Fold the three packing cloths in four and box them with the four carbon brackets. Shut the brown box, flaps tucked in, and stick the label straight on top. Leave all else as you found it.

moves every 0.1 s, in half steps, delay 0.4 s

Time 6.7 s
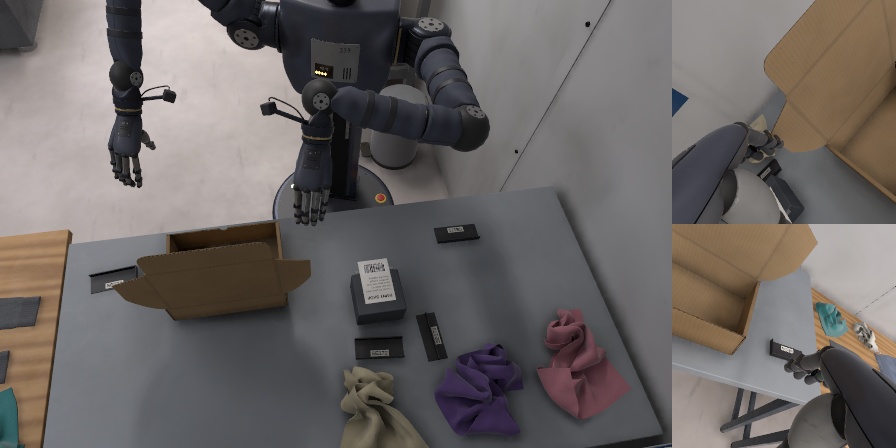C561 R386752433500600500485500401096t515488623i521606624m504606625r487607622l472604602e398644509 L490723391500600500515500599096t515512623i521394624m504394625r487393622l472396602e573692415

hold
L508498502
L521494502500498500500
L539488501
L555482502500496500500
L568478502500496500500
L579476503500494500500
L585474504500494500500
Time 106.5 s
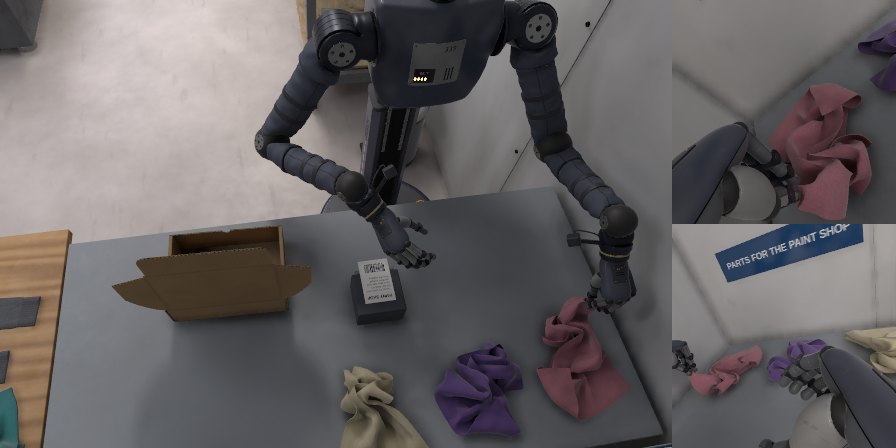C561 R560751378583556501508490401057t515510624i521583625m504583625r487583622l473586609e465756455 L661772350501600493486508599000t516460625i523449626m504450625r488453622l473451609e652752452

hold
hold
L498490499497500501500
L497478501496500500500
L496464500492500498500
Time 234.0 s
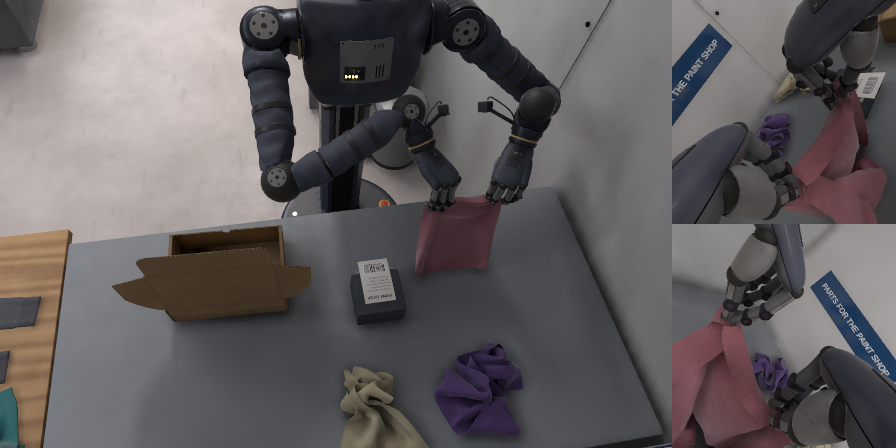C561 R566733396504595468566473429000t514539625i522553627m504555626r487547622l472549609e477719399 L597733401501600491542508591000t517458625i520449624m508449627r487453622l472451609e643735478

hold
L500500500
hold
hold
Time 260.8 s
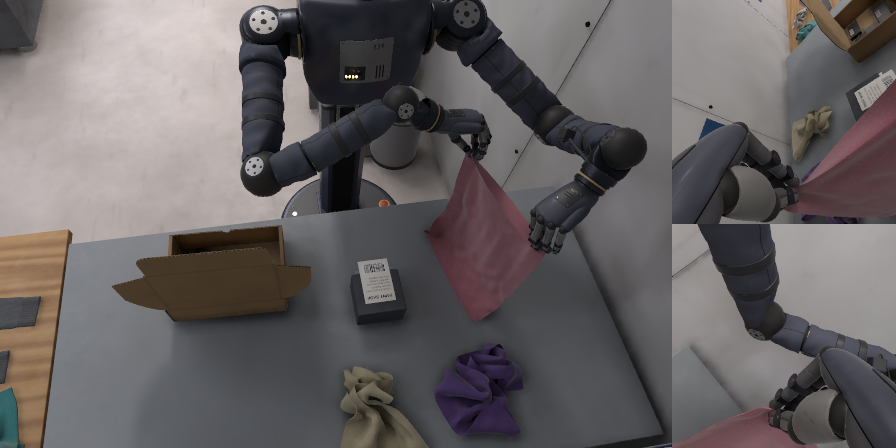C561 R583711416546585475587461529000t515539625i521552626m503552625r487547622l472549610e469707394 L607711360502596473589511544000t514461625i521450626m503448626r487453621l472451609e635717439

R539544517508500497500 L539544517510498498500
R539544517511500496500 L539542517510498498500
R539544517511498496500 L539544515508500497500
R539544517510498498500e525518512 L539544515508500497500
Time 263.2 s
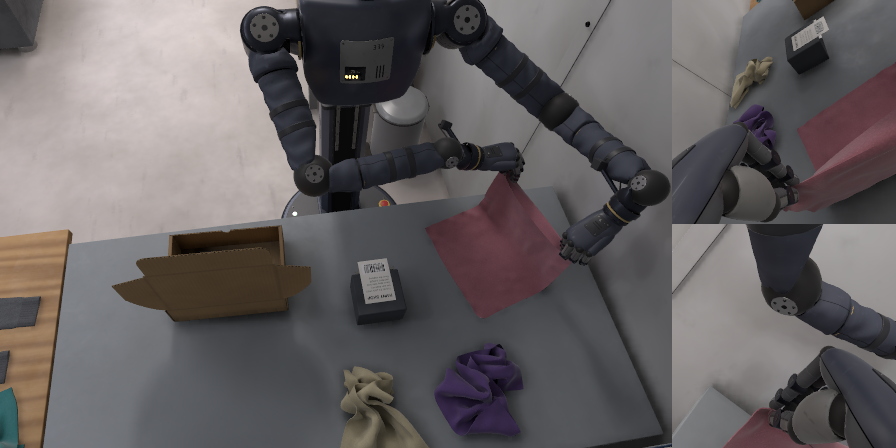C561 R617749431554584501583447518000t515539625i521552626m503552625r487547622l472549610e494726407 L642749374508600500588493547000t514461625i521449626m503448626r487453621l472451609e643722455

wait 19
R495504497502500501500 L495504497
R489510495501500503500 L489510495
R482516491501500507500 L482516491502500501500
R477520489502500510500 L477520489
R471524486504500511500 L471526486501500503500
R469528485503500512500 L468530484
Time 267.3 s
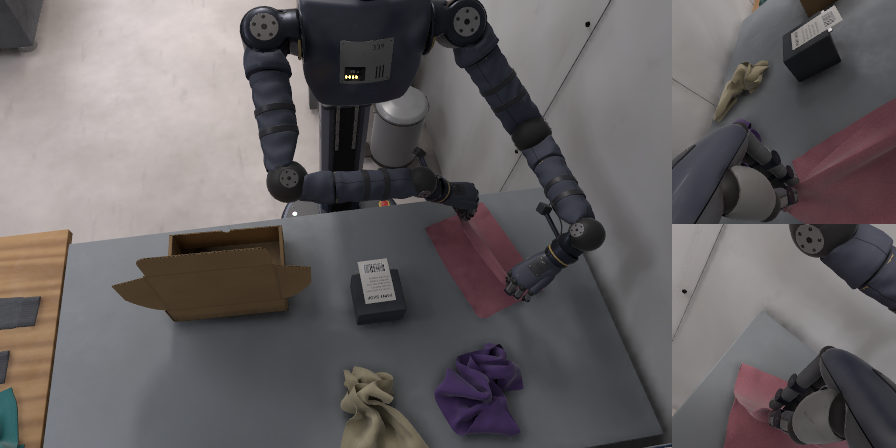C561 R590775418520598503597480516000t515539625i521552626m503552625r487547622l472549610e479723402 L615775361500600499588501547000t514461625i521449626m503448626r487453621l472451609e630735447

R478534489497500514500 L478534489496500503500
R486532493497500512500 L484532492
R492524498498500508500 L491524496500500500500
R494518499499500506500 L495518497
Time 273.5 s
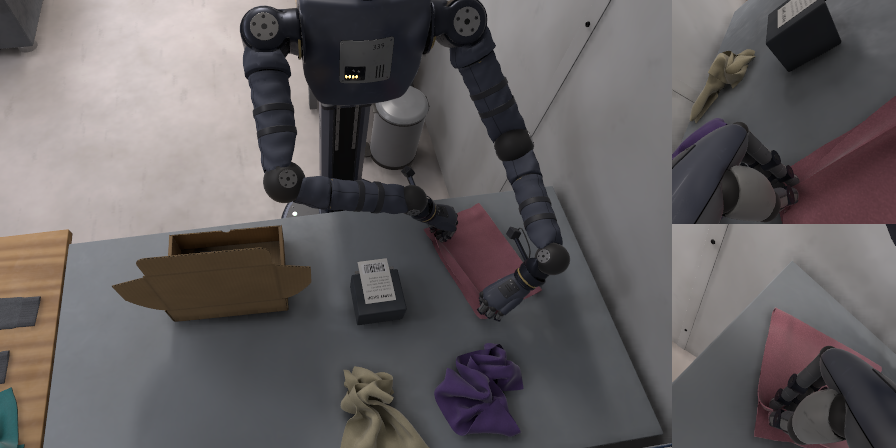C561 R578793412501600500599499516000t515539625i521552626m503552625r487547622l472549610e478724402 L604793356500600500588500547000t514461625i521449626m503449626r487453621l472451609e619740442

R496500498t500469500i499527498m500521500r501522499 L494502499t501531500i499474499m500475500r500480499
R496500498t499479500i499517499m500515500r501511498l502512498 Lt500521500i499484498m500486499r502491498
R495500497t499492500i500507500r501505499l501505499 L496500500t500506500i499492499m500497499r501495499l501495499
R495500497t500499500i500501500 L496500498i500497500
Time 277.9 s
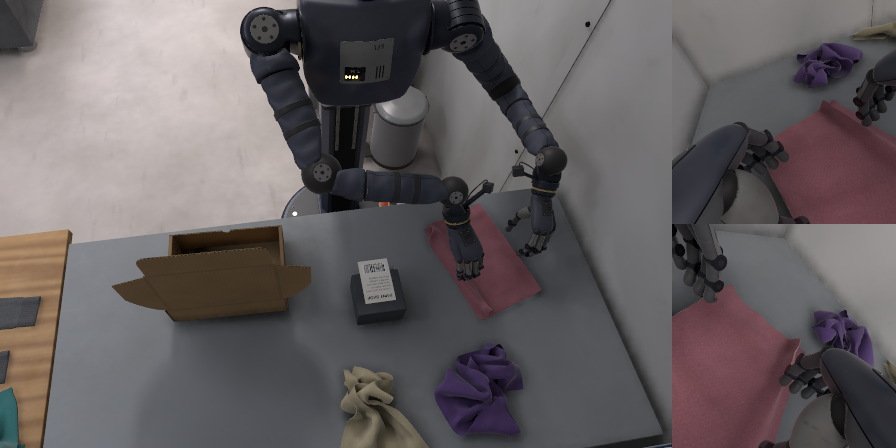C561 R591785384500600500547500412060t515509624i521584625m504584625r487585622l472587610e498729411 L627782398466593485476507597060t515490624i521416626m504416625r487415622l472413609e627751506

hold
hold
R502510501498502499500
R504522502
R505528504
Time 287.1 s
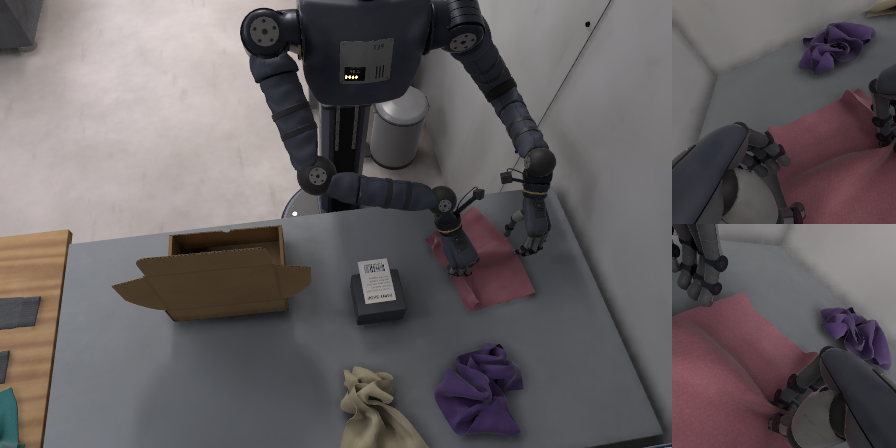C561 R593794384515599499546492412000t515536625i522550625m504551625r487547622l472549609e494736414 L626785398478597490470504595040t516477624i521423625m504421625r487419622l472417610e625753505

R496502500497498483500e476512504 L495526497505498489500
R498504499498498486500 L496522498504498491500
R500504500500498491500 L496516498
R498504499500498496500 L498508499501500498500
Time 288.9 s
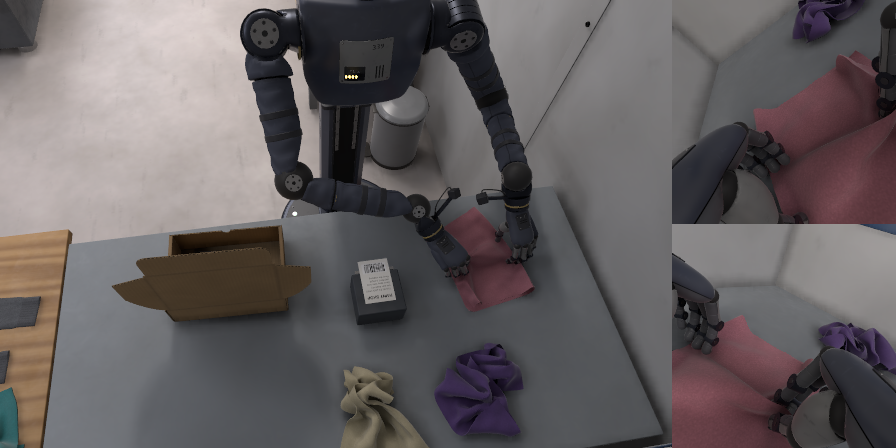C561 R593793384541591497548476416000t515536625i522550625m504551625r487547621l472549609e481742415 L624795397497600498466501594052t515487624i521420626m504420626r487419622l472417610e620757500

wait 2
Lt500495500i500505500m500505500r500505500l500504500
hold
Li500505500m500505500r500505500
L500506500t500496500i500506500m500505500r500505500l500503500
L500508500t500496500i500506500m500505500r500505500l500504500
Lt500496500i500506500m500505500r500505500
L500506500t500495500i500506500m500504501r500505500l500504500
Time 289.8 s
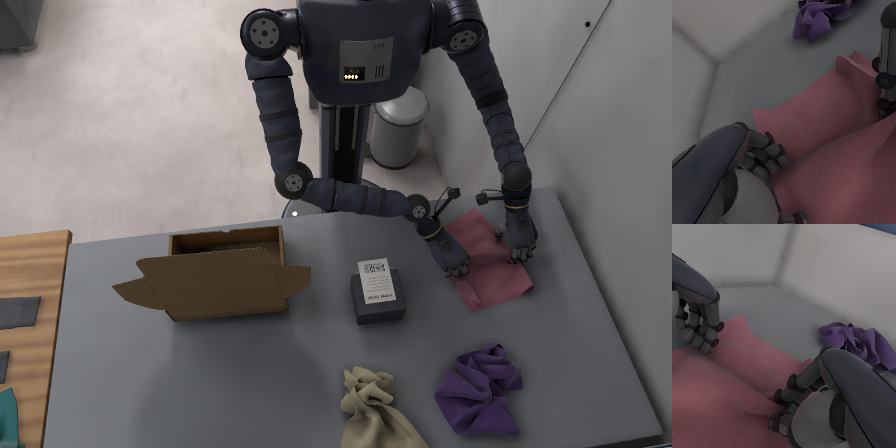C561 R593793384541591497548475416000t515536625i522550625m504551625r487547621l472549609e481742415 L624795397497600498466501594046t515484625i521423626m504423625r487422622l472420610e620757500

Lt500495500i500506500m500504501r500505500l500504500
Lt500495500i500507500m500505500r500505500l500504500
Lt500494500i500507500m500505500r500505500l500504500
L499508502t500494500i500507500m500505500r500505500l500505500
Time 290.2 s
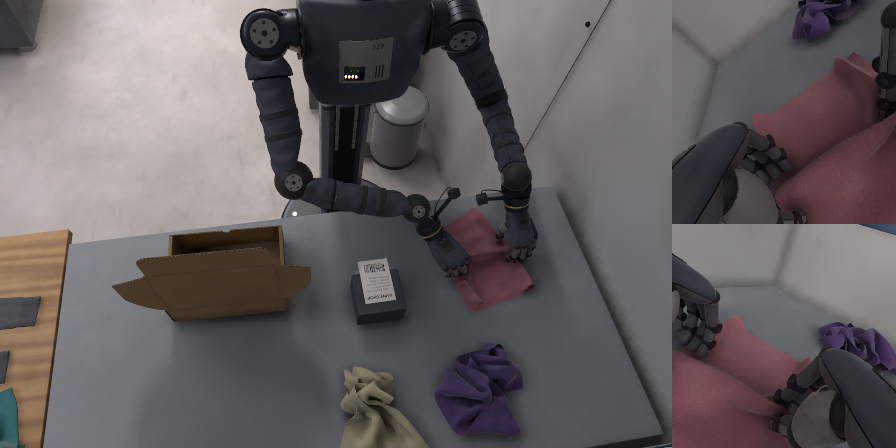C561 R592793384541591497548475416000t515536625i522550625m504551625r487547621l472549609e481742415 L624795397497600498466501594039t515482625i521428626m504428625r487428622l472424610e620757500

Lt500494499i500507499m500505500r500505500l500505500
Lt500494499i500508499m500505500r500505500l500506500
Lt500494500i500508499m500505500r500505500l500506500
L500506500m500505500r500505500l500506500
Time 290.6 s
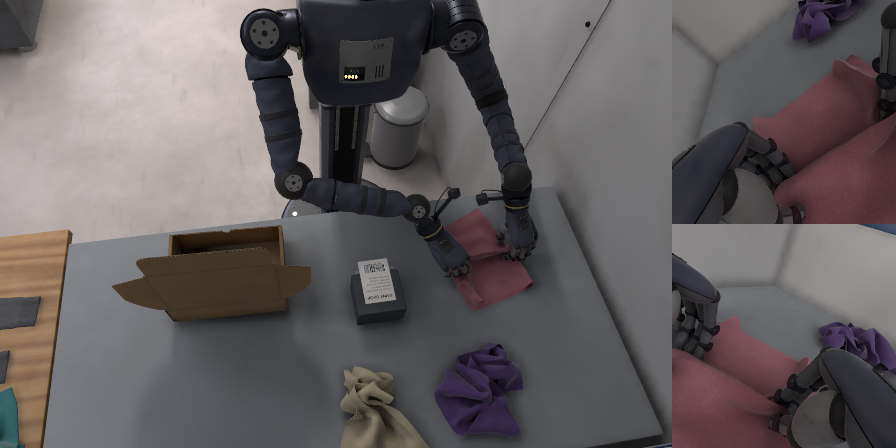C561 R592793384541591497548475416000t515536625i522550625m504551625r487547621l472549609e481742415 L624795396497600498466501594028t515478625i521435626m504434625r487434622l472429610e620757500

Lt500495500i500506499m500504500r500505500l500506500
Lt500493499i500506499m500505500r500506500l501506500
L502508501t500493499m500505500r500506500l501506500
Lt500493499i500505499m500505500r500506500l500506500
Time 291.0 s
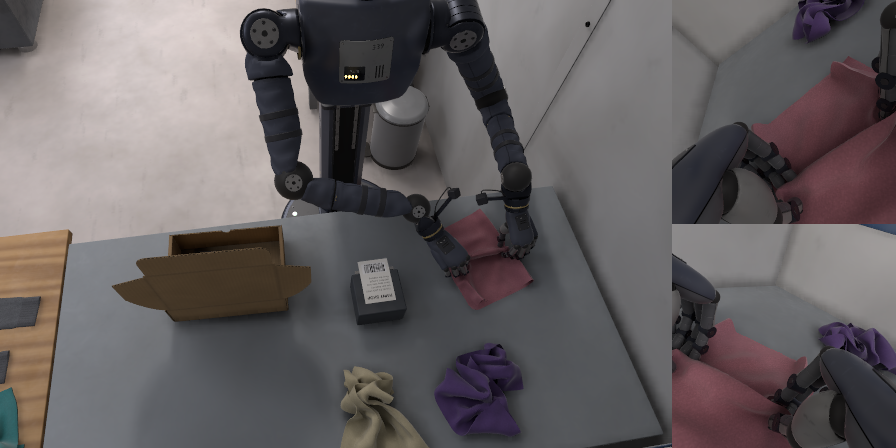C561 R592793384541591497548475416000t515536625i522550625m504551625r487547621l472549609e481742415 L624795396497600498466501594014t515471624i521444626m504441625r487441622l472436610e620757500

Lt500498500m500505500r500506500l500506500
Lt500496499i500503499m500501500l500506499
Lt501485496i499506498m500503498
Lt503472490i498512495m501506497
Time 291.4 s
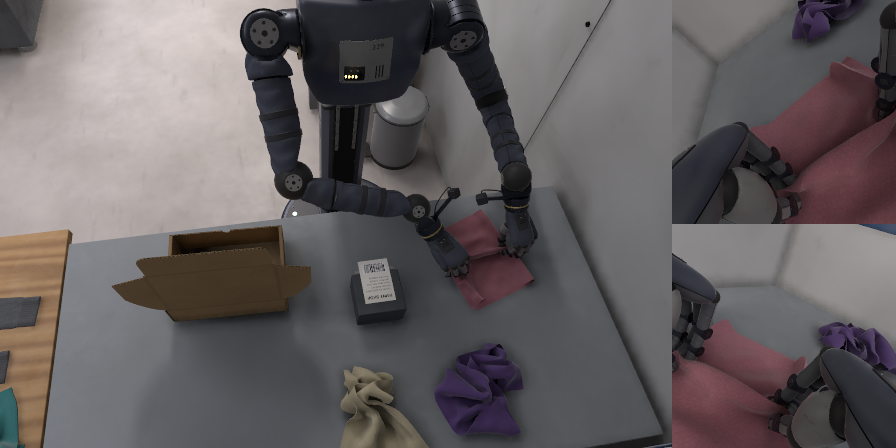C561 R592793384541591497548475416000t515536625i522550625m504551625r487547621l472549609e481742415 L624795397497600498466501594006t515469625i521449625m504447625r487448622l473444610e620757500

L500508500t504462483i498518491m501509495
hold
Li499518491m500509495
hold
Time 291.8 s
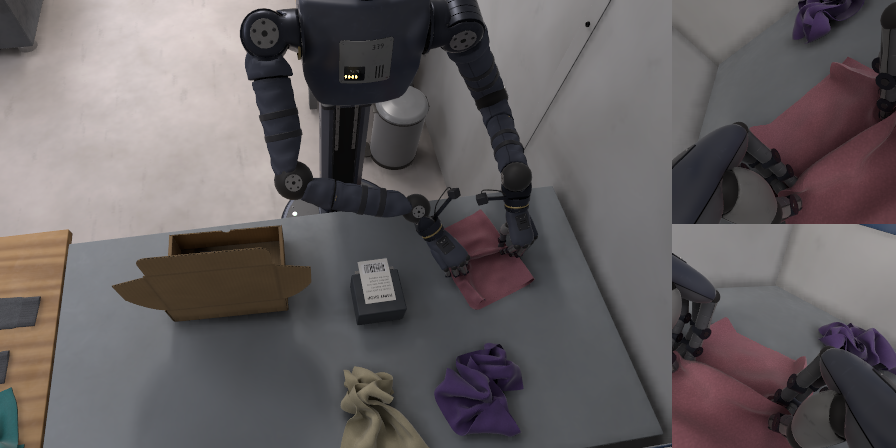C561 R592793384541591497548475416000t515536625i522550625m504551625r487547621l472549609e481742415 L624795396497600498466501594005t515469625i521450625m504449626r487453622l472450609e620757500

Li498519491
hold
Lt504466483m501510495
hold
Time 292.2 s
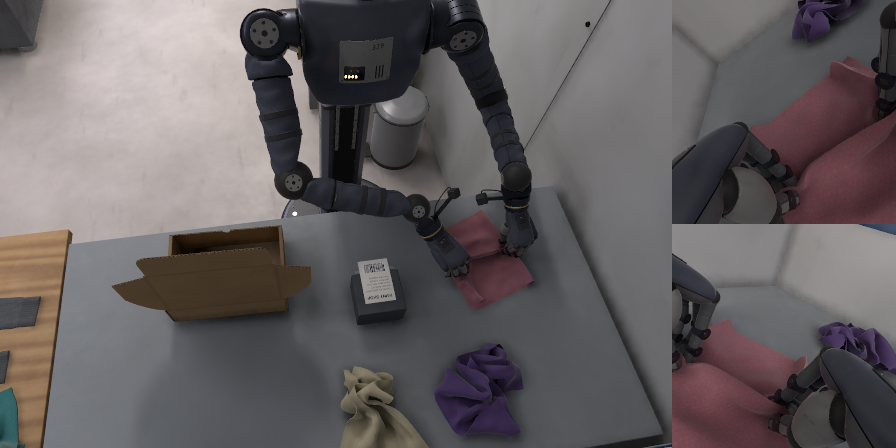C561 R592793384541591497548475416000t515536625i522550625m504551625r487547621l472549609e482742415 L624795397497600498466501594000t515464624i520450625m505449625r487453622l472451609e620757500

hold
hold
hold
Lt504465484
hold
Lt504465483
Li497520490
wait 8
L502506501
hold
hold
hold
R501498498 L502500501
R501492498500502500500 L502492501
R503480499499502502500 L501480498499502502500
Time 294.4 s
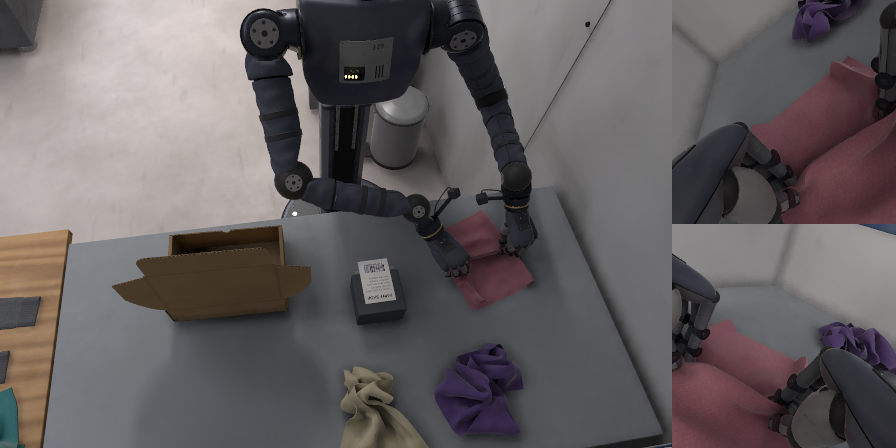C561 R592793384541591497548475416000t515536625i522550625m504551625r487547621l472549609e481742415 L624795397496600498466501594000t515464624i521450626m503449625r487454622l472451609e620757500

R502470501499502502500 L501470498496502503500
R502462501498502504500 L500460500494502504500
R499460502500502504500 L499456502495504506500
R502458501500502504500 L501456503496504505500
R502458501498502504500e505480485 L504458502496502505500
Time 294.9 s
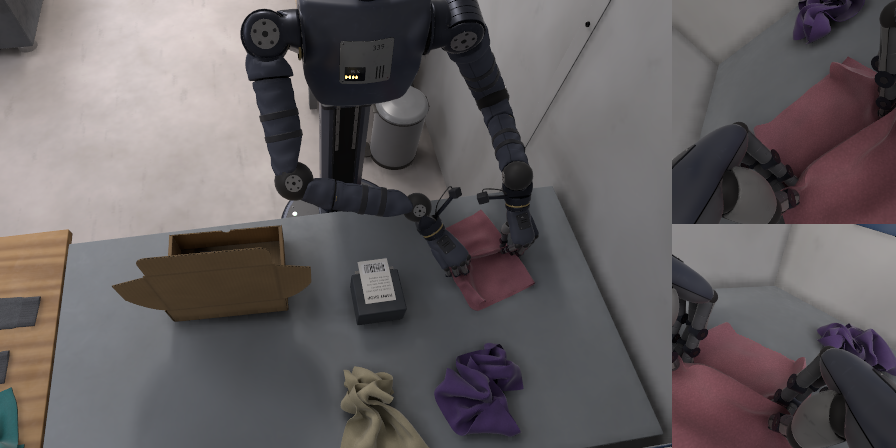C561 R593792384541591497547476415000t515536625i522550625m504551625r487547622l472549609e481742415 L624793397496600498466500594000t515464624i521450626m503450625r487454622l472451609e620757500

R502462501498502504500e504480487 L500460500496502505500
R500466500499502502500e505484489 L500466500496502505500
R502474501499502502500 L500474500498502504500
R500484500 L502482501499502502500
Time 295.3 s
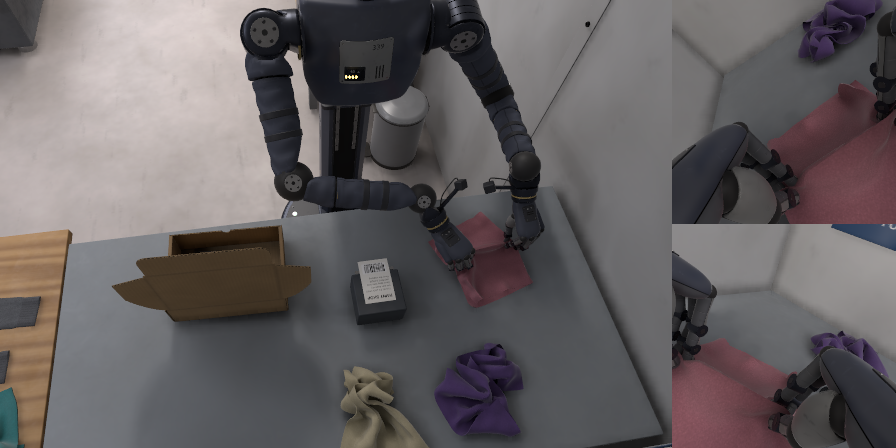C561 R593783384538592495546477415000t515536625i522550625m504551625r487547622l472549609e482739412 L624784397493600495468503595000t515464624i521449626m503450625r487454622l472451609e623755501

R500492500 L500490500
hold
hold
hold
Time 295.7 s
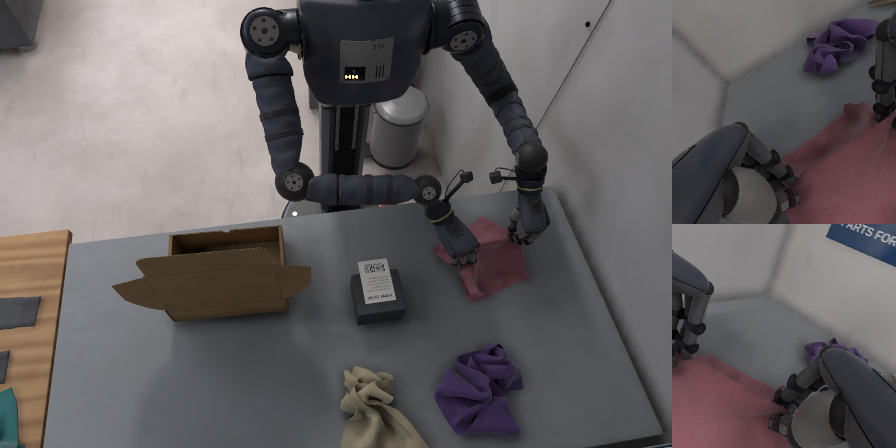C561 R593776384536593494545476414000t515536625i522550625m504551625r487547622l472549609e483736410 L624777397490599492469504595000t515464624i521449626m503450625r487454622l472451609e626753501

hold
hold
hold
hold
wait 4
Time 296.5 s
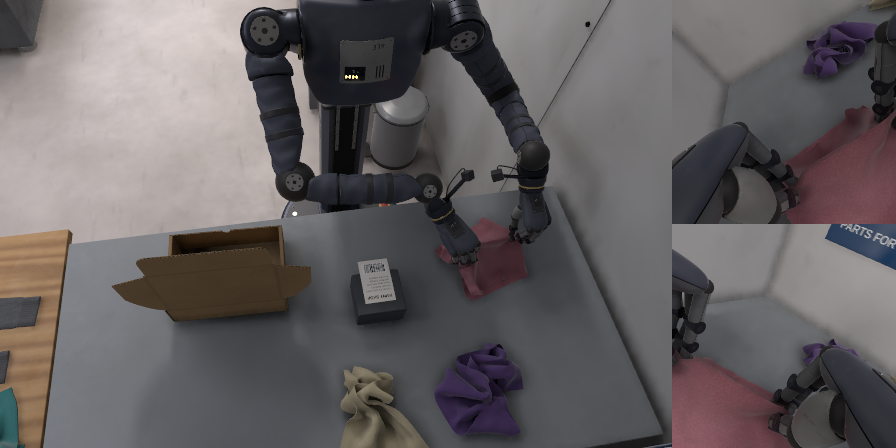C561 R593775384536593494545476414000t515536625i522550625m504551625r487547622l472549609e483735410 L624776397489599492470505595000t515464624i521449626m503450625r487454622l472451609e626752501

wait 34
R500498500 L500498500
R497490501500502500500 L497490501499502502500
R492480503 L493480501501502503500
R485470504498502499500 L488468501503504504500
R480460504497504501500 L484458501502506505500
R478450505497506501500e487484485 L479450501501506507500
R477444506499506502500e486480482 L478442500503508508500
R474440507499506502500e486480484 L478438500503508508500
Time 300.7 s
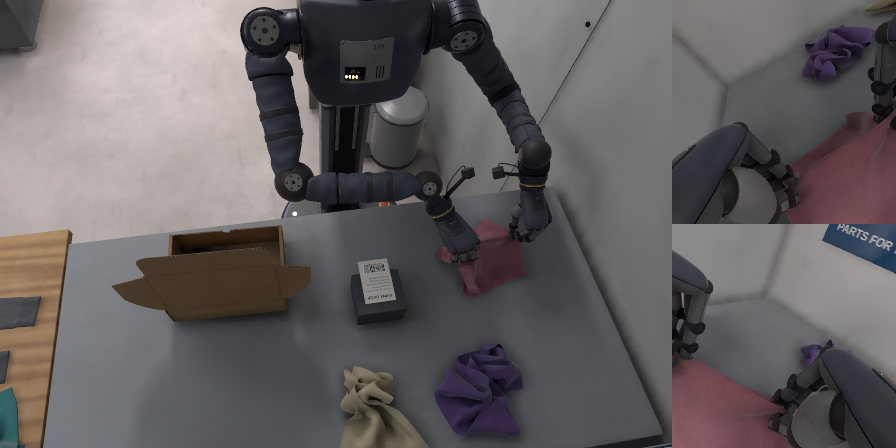C561 R592772384536593493544476414000t515536625i522550625m504551625r487547622l472549609e482735409 L623773397488599492471504596000t515464624i521449626m503450625r487454622l472451609e627752500

R474442507498506499500e486482487 L478440500502508510500
R472442507498506499500 L475442501502508510500
R471442506497504501500 L473442500503508508500
R465448503497504501500 L469446496503506508500
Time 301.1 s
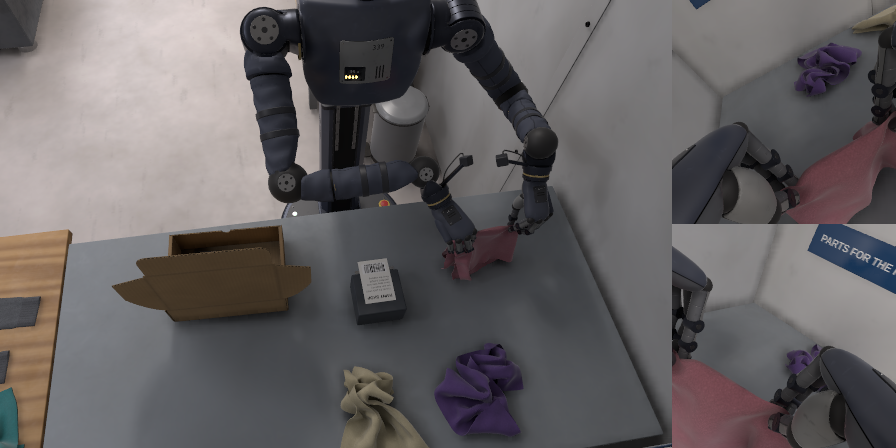C561 R587762385535593490541475412000t515536625i522550625m504551625r487547622l472549609e479732407 L619762397483598494476501597000t515464624i521449626m503450625r487454622l472451609e630750496

R458454499499506502500 L460452491501508507500
R448466497500508500500 L451464487498512504500
R441476493500508500500e457490492 L443476485497514501500
R437488492500508500500e452492494 L437486483496512500500
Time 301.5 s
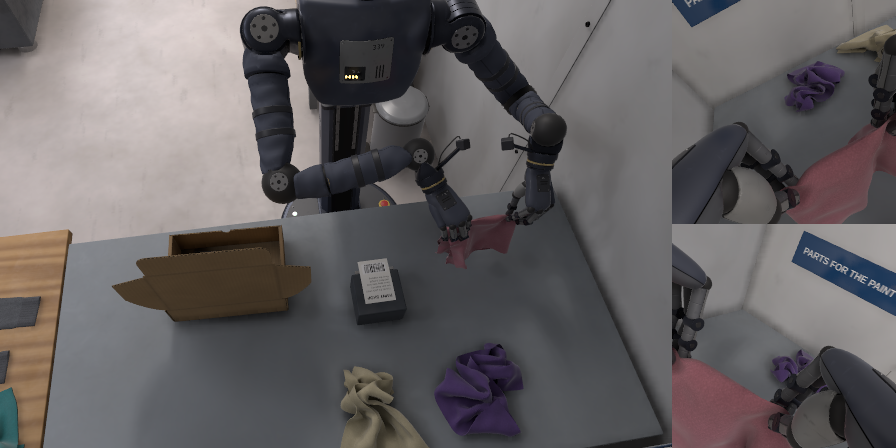C561 R581749387535593487538473411000t515536625i522550625m504551625r487547622l472549609e476728404 L613750397476597497481499598000t515464624i521449626m503450625r487454622l472451609e634747489

R438492490500508500500 L438492481495512497500
R436496489500508500500 L439496479495512497500
R437496487498506499500 L439494479494512499500
R438496490498506499500 L436494480494512499500
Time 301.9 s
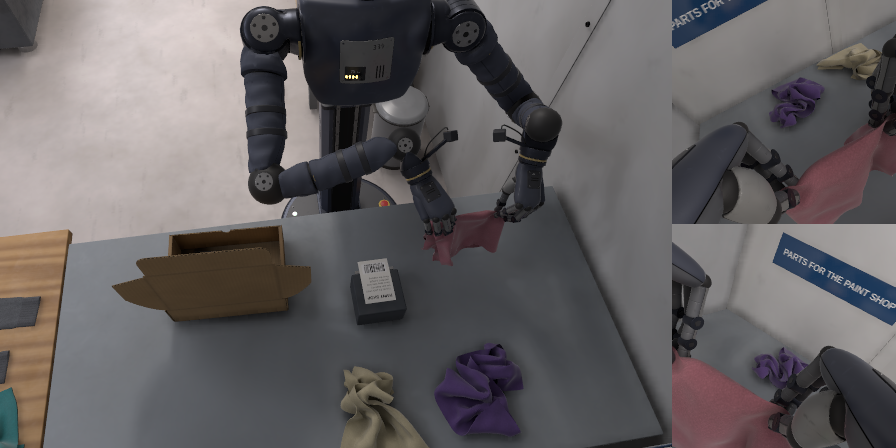C561 R570743386534593485533473409000t515536625i522550625m504551625r487547622l472549609e469726402 L602743395474597498489499599000t515463624i521449626m503450625r487454622l472451609e635745480

R438496490500506500500e444492506 L438496481495510497500
R436496489500508500500e441490507 L438496481495510497500
R437496487500508500500 L438496481494512499500
R436498489500506500500 L439496479494512499500
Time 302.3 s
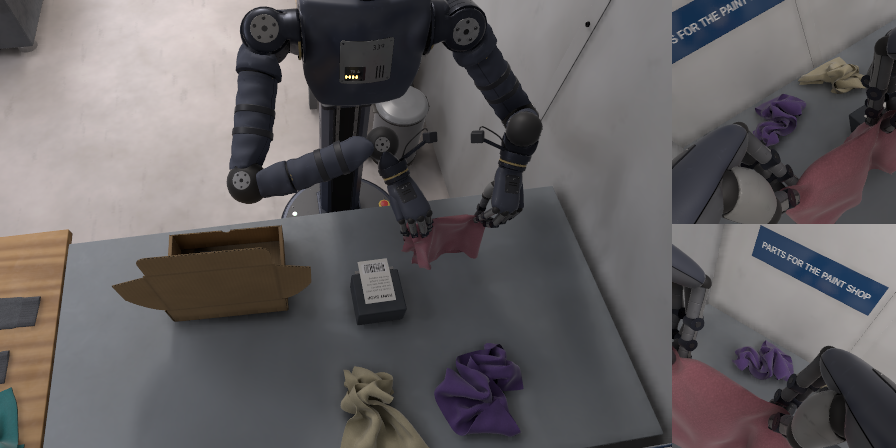C561 R558742383534592482528472408000t514536625i522550625m504551625r487547622l472549609e457726403 L591742391475597497497503600000t515463624i521449626m503450625r487454622l472451609e631747472

R436496489500506500500 L439496479495510497500
R436496489500508500500 L438494481495510497500
R438496490500508500500e445484517 L438494481495512497500
R444496491499506502500 L444496482496510500500
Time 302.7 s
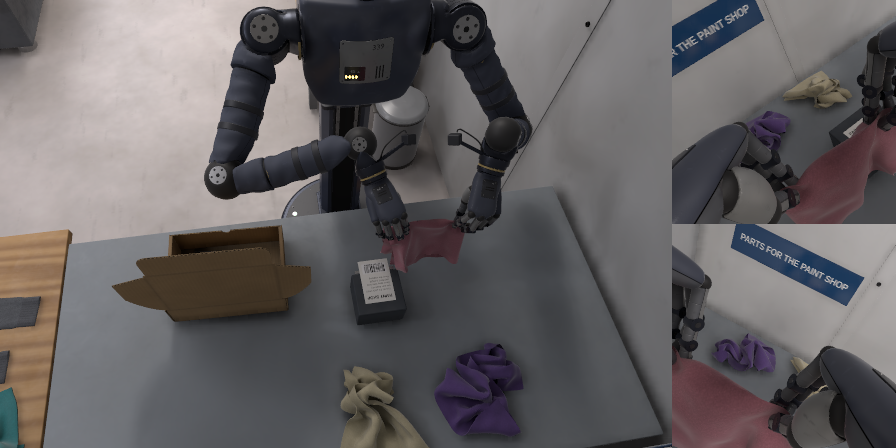C561 R544741381533592480523472407000t514536625i522550625m504551625r487547622l472549609e445725405 L577741386477597495505507600000t515463624i521449626m503450625r487454622l472451609e626748463

R453496492499504502500 L453496486496508500500
R465498494500504500500 L465496490496506498500
R476498495 L477498493498506499500
R486498497500502500500 L488500497
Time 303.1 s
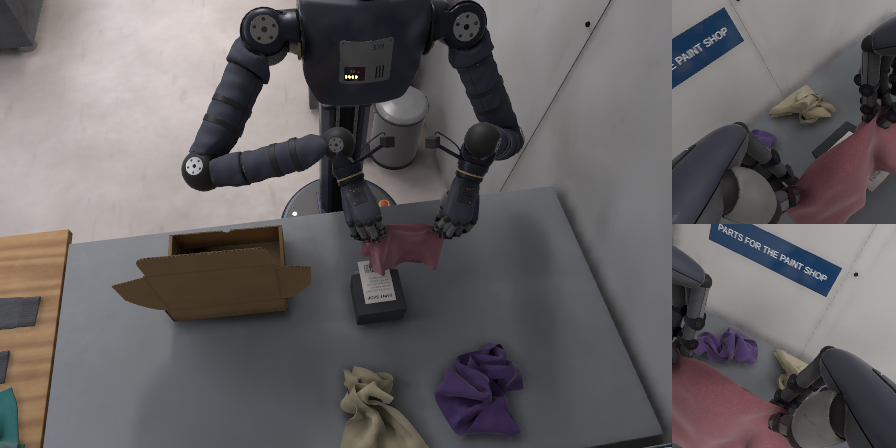C561 R529740378532592478518471406000t514536625i522550625m504551625r487547622l472549609e432724409 L563740381478597493515511598000t515463624i521449626m503450625r487454622l472451609e619749454

L496500498
hold
hold
hold
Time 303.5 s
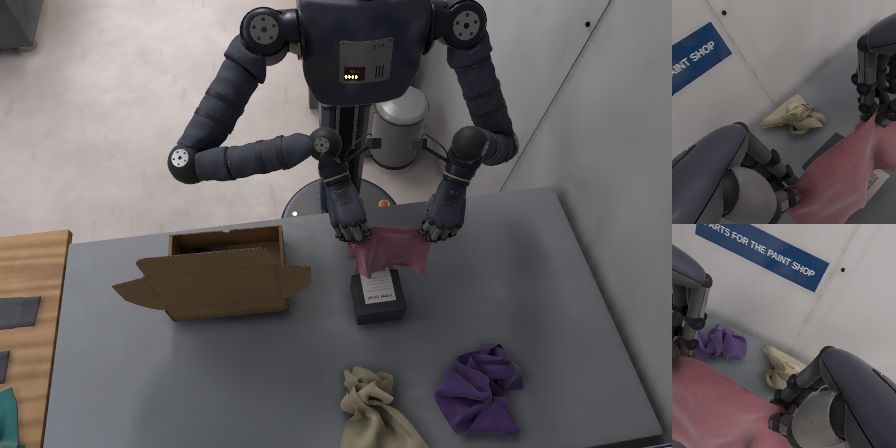C561 R522740377532592477516471406000t514536625i522550625m504551625r487547622l472549609e424722412 L556739379478597492519512597000t515463624i521449626m503450625r487454622l472451609e615748450

hold
hold
hold
hold
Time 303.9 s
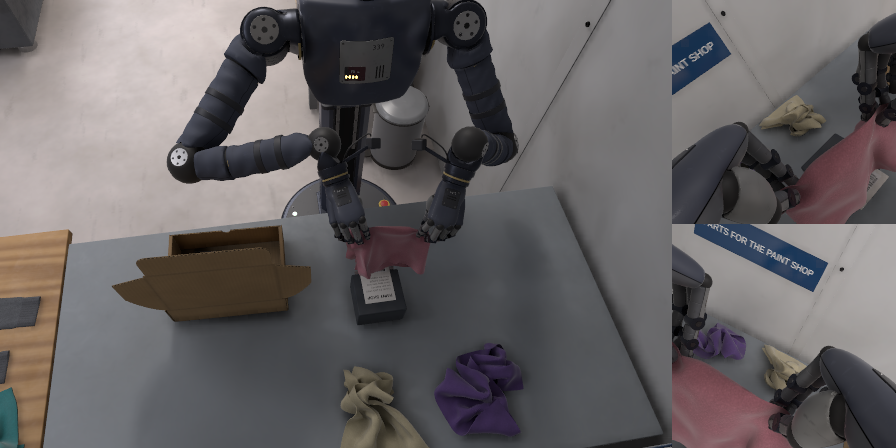C561 R522739377531592477515471405000t514536625i522550625m504551625r487547622l472549609e424721412 L556739379478597492519512597000t515463624i521449626m503450625r487454622l472451609e614748449

B500500495
B500500484
B500500468
R496500500 L496500500 B500500454
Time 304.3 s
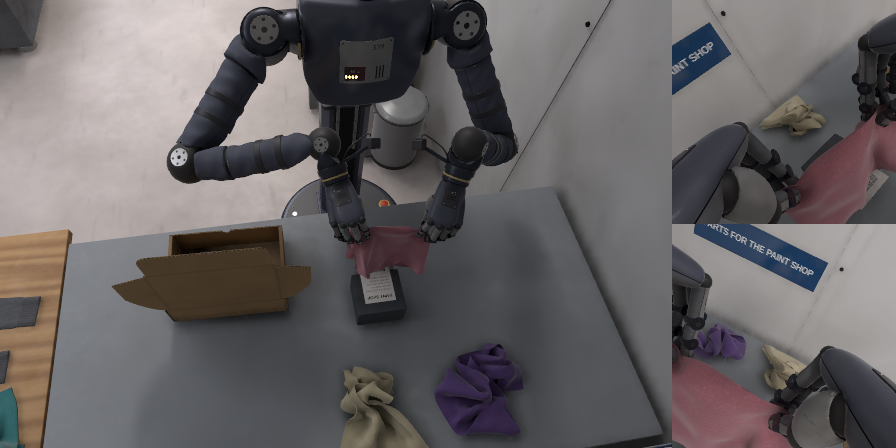C561 R522739377531592477515471405000t514536625i522550625m504551625r487547622l472549609e424721412 L556739379478597492519512597000t515463624i521449626m503450625r487454622l472451609e614749449

B500500442
B500500433
L497498501 B500500427
B500500426
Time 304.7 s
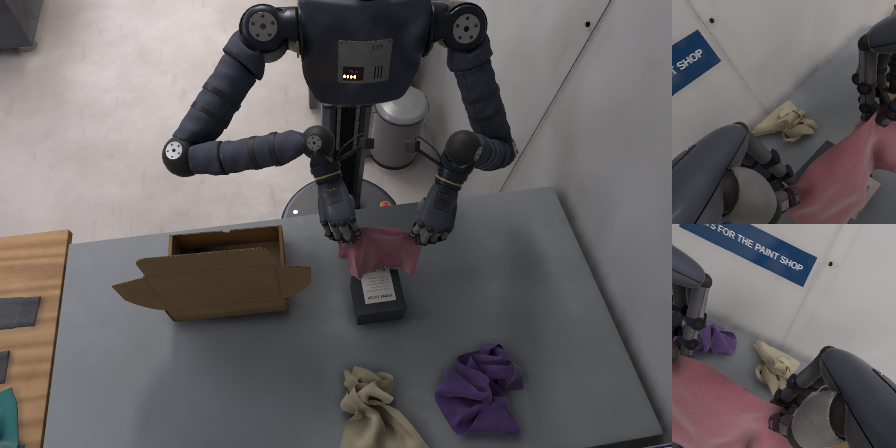C561 R517739377530592476511471405000t514536625i522550625m504551625r487547622l472549609e420721417 L551739378477597493523512596000t515463624i521449626m503450625r487454622l472451609e612749445

R499500502 B500500427
B500500431
B500500439
B500500450
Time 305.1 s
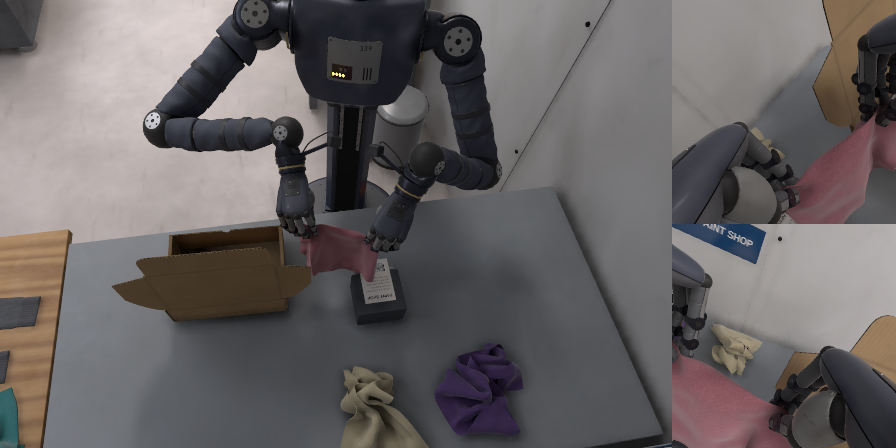C561 R490740380524592470490471405000t514536625i522550625m504551625r487547622l472549609e406721437 L523739374477597498544512589000t515463624i521449626m503450625r487454622l472451609e600749428

R503498499 L503500499 B500500463
B500500477
R504498497 L505500498
R505500498
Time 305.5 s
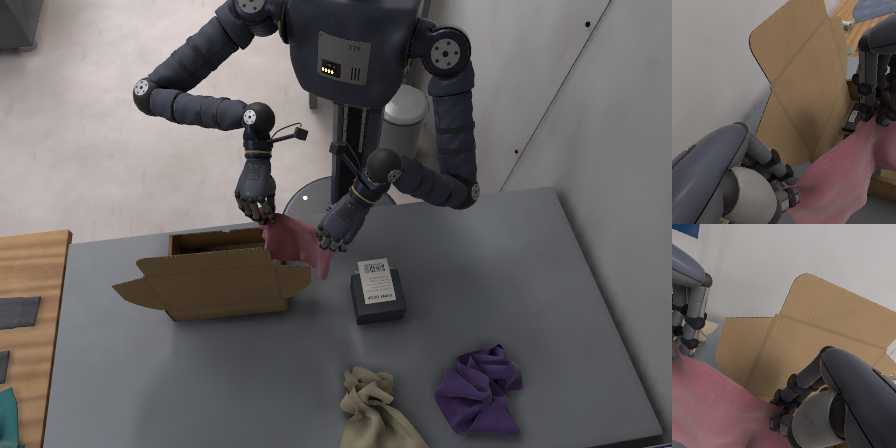C561 R467740389518592465472471408000t514536625i522550625m504551625r487547622l472549609e395721462 L498739376477597502560512579000t515463624i521449626m503450625r487454622l472451609e584749413

hold
hold
hold
hold
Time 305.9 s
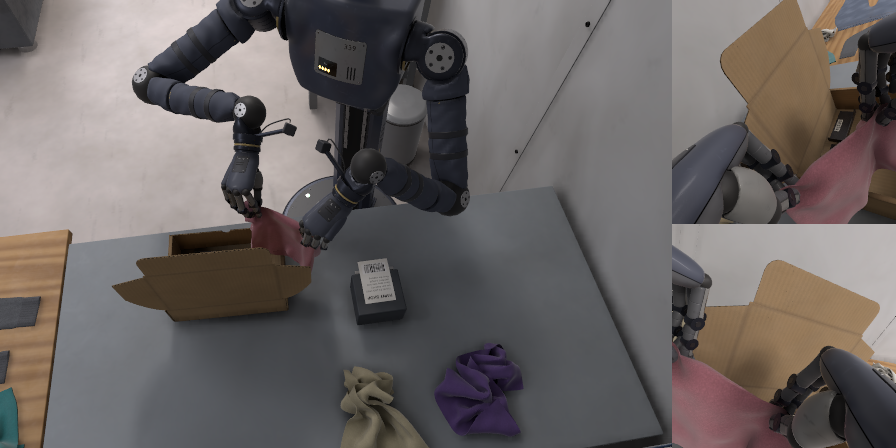C561 R461739392516592464467471410000t514536625i522550625m504551625r487547622l472549609e393721471 L491739377477597504565512575000t515463624i521449626m503450625r487454622l472451609e577748409

hold
hold
hold
hold
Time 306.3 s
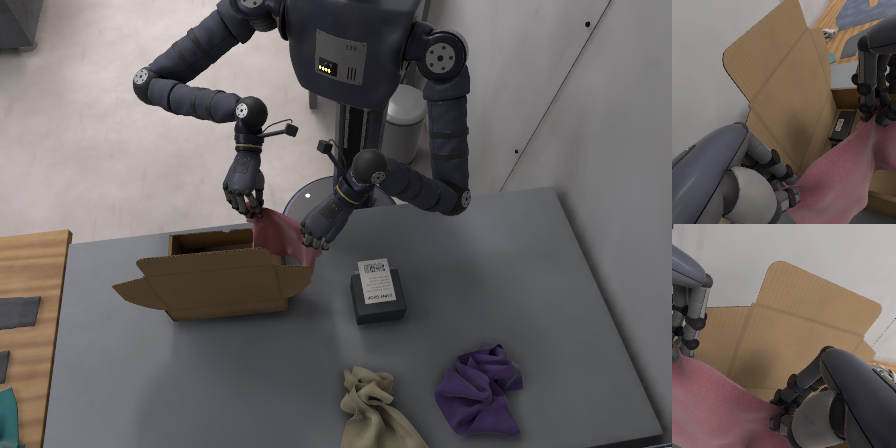C561 R462740391516592465467471410000t514536625i522550625m504551625r487547622l472549609e393721470 L492739377477597504564512576000t515463624i521449626m503450625r487454622l472451609e577748409

hold
hold
hold
hold
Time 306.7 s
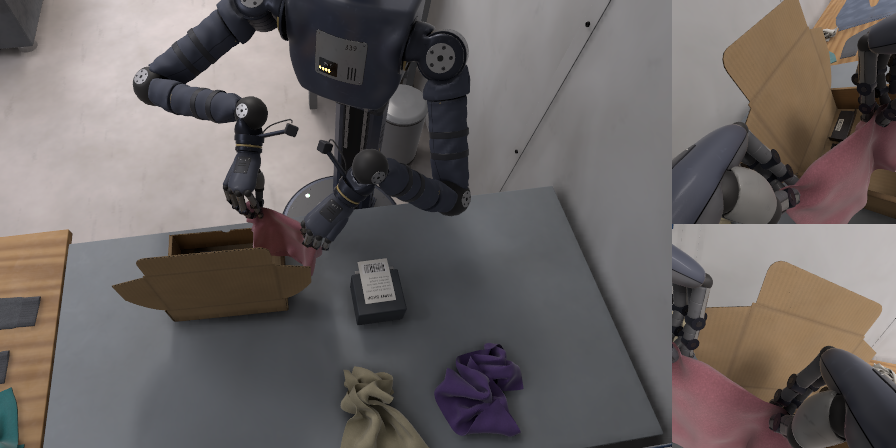C561 R462740391516592465467471410000t514536625i522550625m504551625r487547622l472549609e393721470 L492739377477597504564512576000t515463624i521449626m503450625r487454622l472451609e577749409

hold
hold
R491500505500496500500 L492498507499498502500
R479498507503492499500 L483498516501494503500
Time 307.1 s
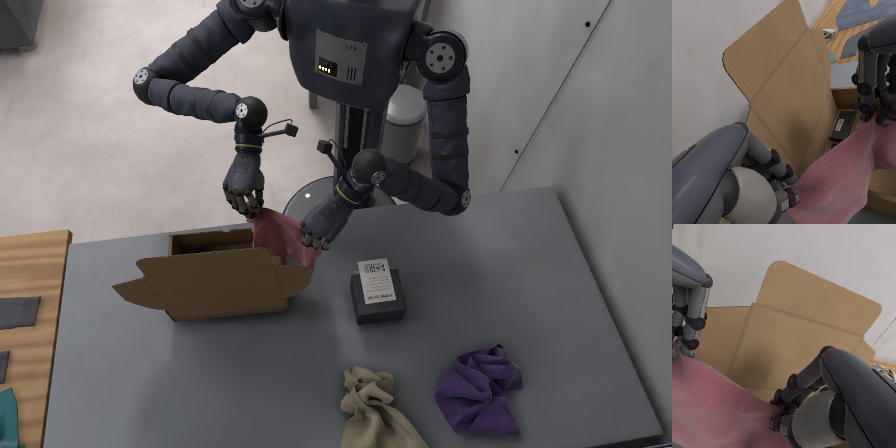C561 R462740391516592465467471410000t514536625i522550625m504551625r487547622l472549609e393721470 L492739377477597504564512576000t515463624i521449626m503450625r487454622l472451609e577749409

R464498514505488498500 L471498528502490505500
R453498519505484498500 L460498536502488505500
R442498523506480496500 L449498544501484507500
R436496527508478497500 L445498549501482507500
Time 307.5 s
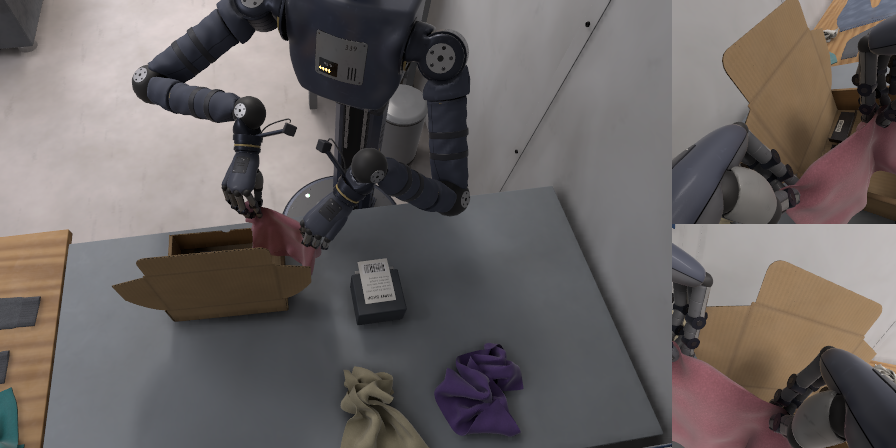C561 R461740392517592465469471409000t514536625i522550625m504551625r487547622l472549609e393721471 L491739377476597503563513576000t515463624i521449626m503450625r487454622l472451609e577749409

R433494527508476497500 L444498551503482508500e442510514
R434496526508476497500 L444496551502482510500e454496498
R437498525508476497500 L444498551502480510500e461486485
R440500526508476497500 L448500552502480510500e460480481
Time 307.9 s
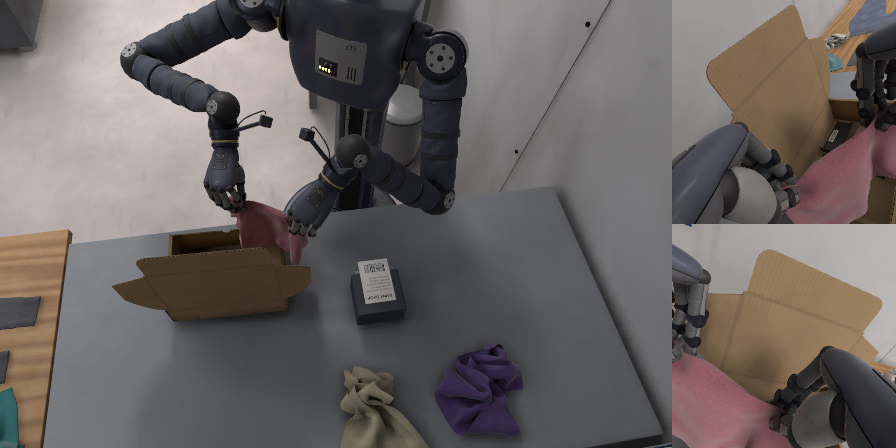C561 R450739396522593472480476405000t514536625i522550625m504551625r487547622l472549609e385715484 L482739385471596502554515583000t515463624i521449626m503450625r487454622l472451609e569752411

R443500530510476498500 L449502555502482510500e456486490
R444504533510476498500 L450504558500484509500e446498509
R446504534509476500500 L450506558499484511500e442508527
R450504534509478500500 L451506559499482511500e440512535
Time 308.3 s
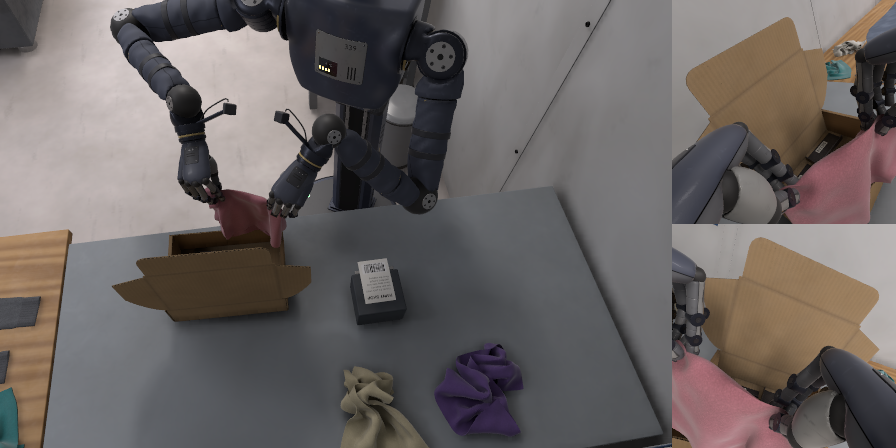C561 R437739402527594482497482402000t514536625i522550625m504551625r487547622l472549609e380704500 L469739396465594499541516590000t515463624i521449626m503450625r487454622l472451609e558752412

R456504530507478499500 L458506553500484509500e446508534
R461504525507480499500 L465504545501486507500e455498520
R471504519507486499500 L473504533501490507500e466490506
R481502511504490500500 L480502523500494504500e476490499
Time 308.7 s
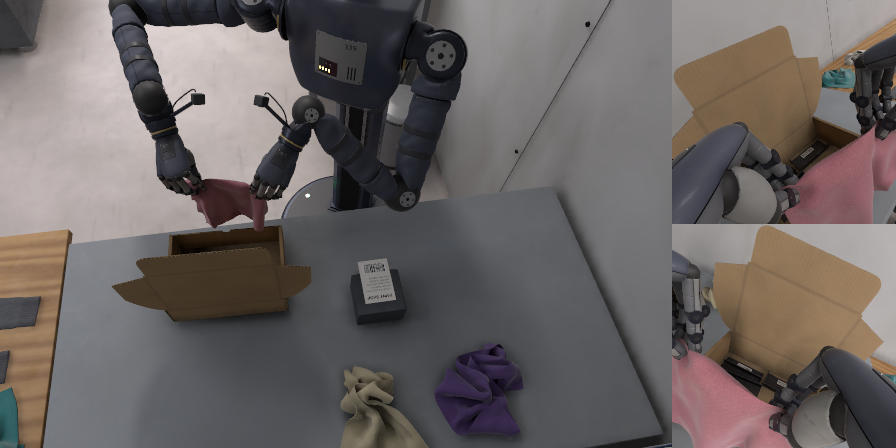C561 R425740409530595493514489402000t514537625i522550625m504551625r487547622l472549609e379698511 L458739408458591494528519594000t515463624i521449626m503450625r487454622l472451609e548751413

R492500507 L490502511e487494500
Le496498500
R502500501 L502500501500500500500
hold
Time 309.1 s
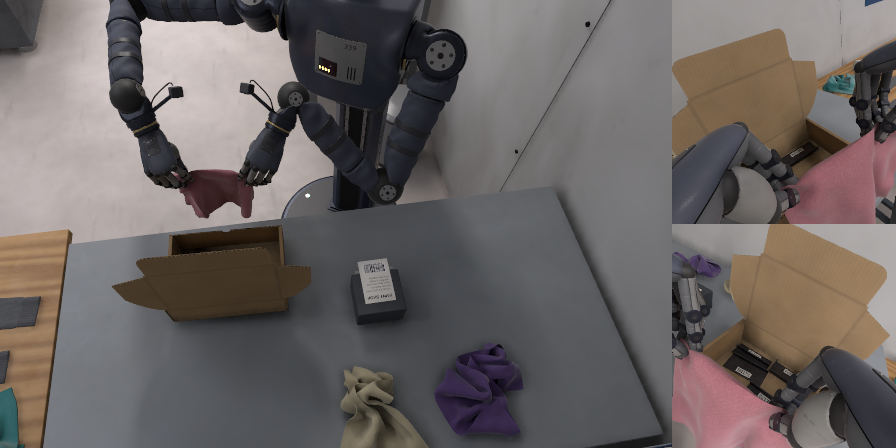C561 R418740414531595501525493403000t514537625i522550625m504551625r487547622l472549609e379696515 L452740416454588490519520596000t515463624i521449626m503450625r487454622l472451609e538751418

hold
hold
hold
hold
